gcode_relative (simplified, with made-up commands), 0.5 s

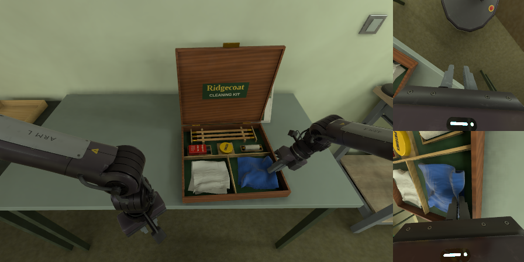R 547 -305 38, -3 50 -87, 5 -86 -50, 3. L 318 138 102, 0 0 -100, -60 80 0, 20. Base. Head 0 46. Camera 137 -1 690, 69 0 -72, 0 -100 0

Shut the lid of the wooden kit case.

T1 G91 G1 X-0.3 Y-0.8 Z1.5 A0.0 B0.0 C0.0 S20.1
